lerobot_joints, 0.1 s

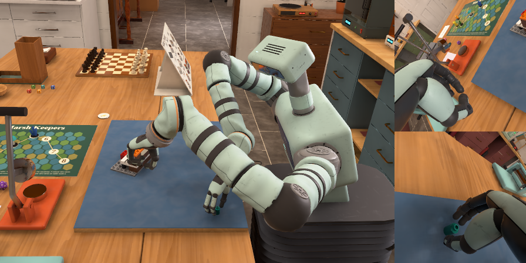R joints 144 17 -101 111 81 -57 111, 387 182 39, 0 0 -100, 70 71 0, 28, tips 13 19 104, 20 60 105, 5 60 105. L joints 111 88 -59 101 123 -91 50, 587 271 239, 0 0 -100, -94 35 0, 0, tips 15 -31 90, 16 -48 92, 5 -36 62. Torso joints 93. Base. Camera 485 1020 775, -3 -87 -50, -100 2 3
{"right_j1.pos": 143.7, "right_j2.pos": 17.1, "right_j3.pos": -100.8, "right_j4.pos": 110.6, "right_j5.pos": 81.5, "right_j6.pos": -56.5, "right_j7.pos": 111.2, "right_grip.pos": 34, "right_thumb_x.pos": 12.6, "right_thumb_y.pos": 19.5, "right_thumb_z.pos": 104.2, "right_index_x.pos": 19.9, "right_index_y.pos": 59.8, "right_index_z.pos": 105.2, "right_middle_x.pos": 5.1, "right_middle_y.pos": 59.7, "right_middle_z.pos": 105.3, "left_j1.pos": 110.6, "left_j2.pos": 88.2, "left_j3.pos": -59.3, "left_j4.pos": 101.3, "left_j5.pos": 123.2, "left_j6.pos": -90.6, "left_j7.pos": 49.5, "left_grip.pos": 0, "left_thumb_x.pos": 15.0, "left_thumb_y.pos": -30.8, "left_thumb_z.pos": 90.1, "left_index_x.pos": 15.6, "left_index_y.pos": -48.0, "left_index_z.pos": 91.7, "left_middle_x.pos": 5.4, "left_middle_y.pos": -36.1, "left_middle_z.pos": 62.0, "t1.pos": 92.8, "forward.pos": 0.0, "left.pos": 0.0, "turn_left.pos": 0.0}

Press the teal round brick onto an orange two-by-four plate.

{"right_j1.pos": 143.5, "right_j2.pos": 16.9, "right_j3.pos": -100.8, "right_j4.pos": 110.6, "right_j5.pos": 81.3, "right_j6.pos": -56.6, "right_j7.pos": 111.4, "right_grip.pos": 34, "right_thumb_x.pos": 12.7, "right_thumb_y.pos": 19.3, "right_thumb_z.pos": 104.2, "right_index_x.pos": 20.0, "right_index_y.pos": 59.7, "right_index_z.pos": 105.7, "right_middle_x.pos": 5.9, "right_middle_y.pos": 59.7, "right_middle_z.pos": 105.0, "left_j1.pos": 110.6, "left_j2.pos": 88.2, "left_j3.pos": -59.3, "left_j4.pos": 101.3, "left_j5.pos": 123.2, "left_j6.pos": -90.6, "left_j7.pos": 49.6, "left_grip.pos": 0, "left_thumb_x.pos": 15.1, "left_thumb_y.pos": -30.7, "left_thumb_z.pos": 90.1, "left_index_x.pos": 15.5, "left_index_y.pos": -48.1, "left_index_z.pos": 91.8, "left_middle_x.pos": 5.3, "left_middle_y.pos": -36.6, "left_middle_z.pos": 62.8, "t1.pos": 92.8, "forward.pos": 0.2, "left.pos": 0.0, "turn_left.pos": 0.0}
